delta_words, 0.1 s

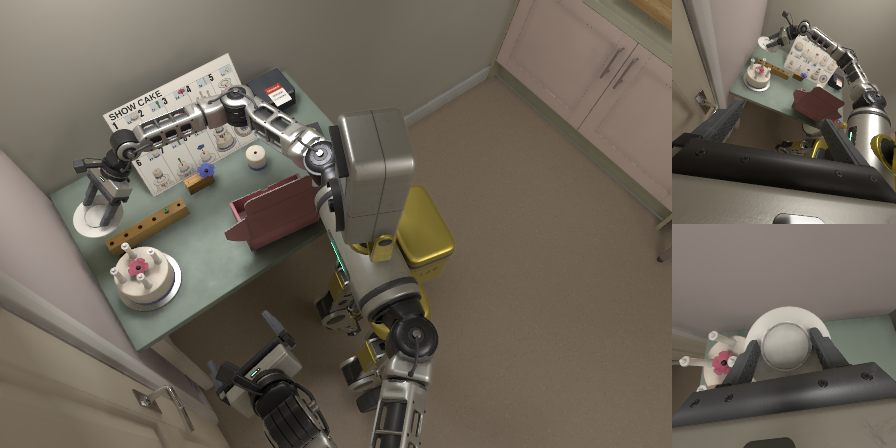R -593 1164 624, -51 71 -48, -69 0 73, 70. L -145 865 214, -46 57 68, 73 -19 66, 110. Base. Camera 1360, 1 89 45, 100 -2 0

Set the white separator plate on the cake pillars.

R right 17 up 18 near 27 ccw 8 close 2 L right 0 B500500500
